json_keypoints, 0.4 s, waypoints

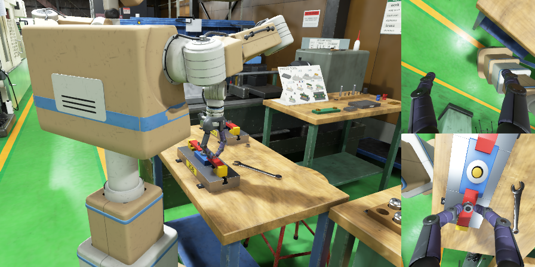R 269 -184 97, 0 0 -100, 92 -40 0, 19, tips 0 -18 146, 0 18 147. L 325 400 220, 0 0 -100, 0 -100 0, 126, tips 0 75 146, 0 -74 147. Base. Camera -553 -601 520, 81 47 -35, 50 -86 1
{"right": {"points": [269.6, -183.6, 217.4, 251.3, -175.9, 97.4, 287.3, -191.7, 97.3], "thumb": [0.0, -17.7, 146.1], "index": [0.0, 18.2, 146.7]}, "left": {"points": [324.8, 399.8, 340.3, 324.6, 326.7, 220.3, 324.6, 472.8, 220.2], "thumb": [0.0, 74.6, 146.0], "index": [0.0, -74.0, 146.6]}, "base": [0.0, 0.0, 0.000]}

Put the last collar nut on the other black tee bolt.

{"right": {"points": [269.7, -183.9, 216.7, 262.4, -177.1, 96.7, 276.8, -191.0, 96.7], "thumb": [0.0, -9.9, 144.2], "index": [0.0, 7.1, 143.5]}, "left": {"points": [324.8, 399.7, 340.4, 324.5, 326.6, 220.5, 324.5, 472.7, 220.4]}, "base": [0.1, 0.0, 0.000]}
